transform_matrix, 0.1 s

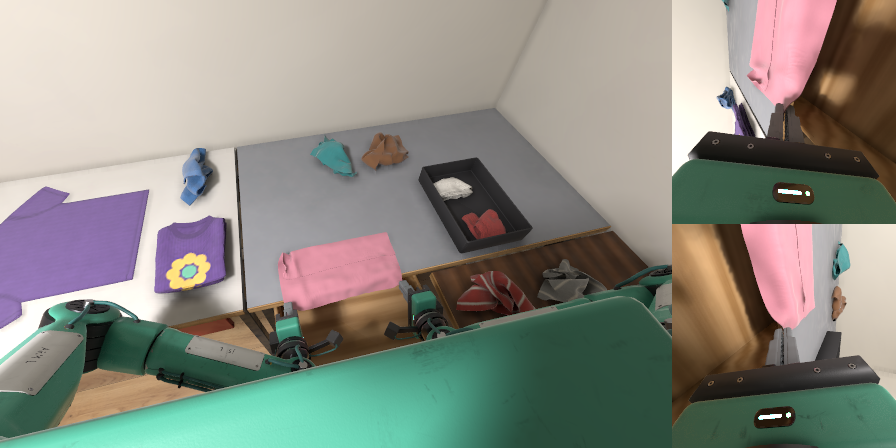R 387 -252 811, 87 1 -49, 49 1 87, 2. L 391 44 812, 87 3 -49, -49 -2 -87, 4. Base. Head -12 54. Camera 125 -17 1508, 57 -12 -81, -21 -98 0
right matrix: -0.016 0.488 0.873 0.387 1.000 0.011 0.012 -0.252 -0.004 0.873 -0.488 0.811; gripper: 0.002
left matrix: 0.034 -0.492 0.870 0.391 -0.999 -0.021 0.027 0.044 0.005 -0.870 -0.492 0.812; gripper: 0.004
base: 0.000 0.000 0.000
head: -0.211 0.942

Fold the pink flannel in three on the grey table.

right matrix: -0.016 0.491 0.871 0.385 1.000 0.010 0.013 -0.252 -0.002 0.871 -0.491 0.808
left matrix: 0.034 -0.493 0.869 0.388 -0.999 -0.020 0.027 0.045 0.004 -0.870 -0.493 0.809; gripper: 0.005
